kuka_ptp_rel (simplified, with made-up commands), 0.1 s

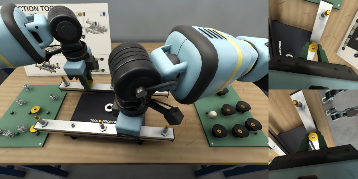R joints 120 14 -85 119 -86 94 -153, 345 2 942, 0 0 -100, -98 20 0, 27. L joints 121 37 -88 100 93 -94 151, 518 170 941, 0 0 -100, 100 -3 0, 27. Torso joints 384. Base. Head 0 50. Camera 200 0 1282, 65 0 -76, 0 -100 0

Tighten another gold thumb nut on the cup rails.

R: PTP_REL {A1 0.10, A2 0.03, A3 -0.09, A4 0.03, A5 0.04, A6 -0.14, A7 8.99}
R: GRIP(0.0)
L: PTP_REL {A1 -0.32, A2 0.02, A3 0.44, A4 0.06, A5 -0.25, A6 -0.25, A7 -8.96}
L: GRIP(0.0)
